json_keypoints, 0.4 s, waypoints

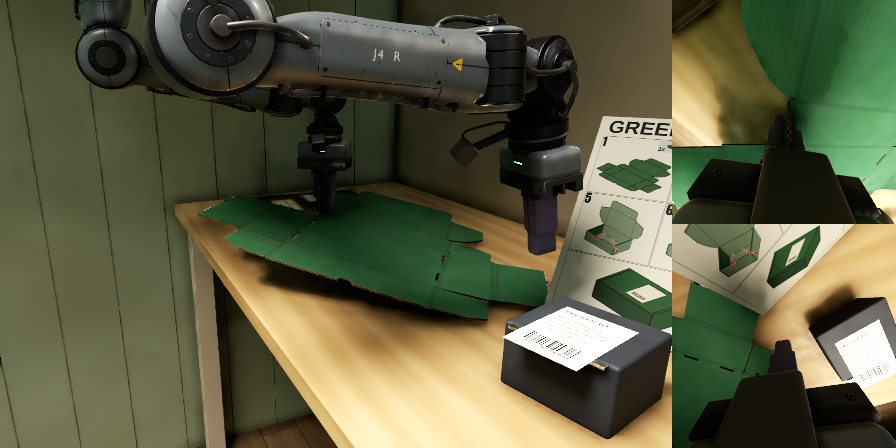R 463 -277 123, 17 -3 -99, -21 -98 0, 0. L 371 172 83, 0 0 -100, 74 -67 0, 6. Base. Camera -31 -716 322, 41 87 -28, 90 -43 0
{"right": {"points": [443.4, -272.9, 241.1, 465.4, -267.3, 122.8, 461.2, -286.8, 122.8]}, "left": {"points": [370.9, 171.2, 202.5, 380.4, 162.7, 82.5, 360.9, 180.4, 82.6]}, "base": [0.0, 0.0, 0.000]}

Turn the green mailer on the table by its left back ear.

{"right": {"points": [443.4, -272.7, 241.1, 465.4, -267.2, 122.8, 461.2, -286.7, 122.8]}, "left": {"points": [334.6, 180.8, 202.6, 341.6, 174.4, 82.5, 327.1, 188.1, 82.6]}, "base": [0.0, 0.1, 0.000]}
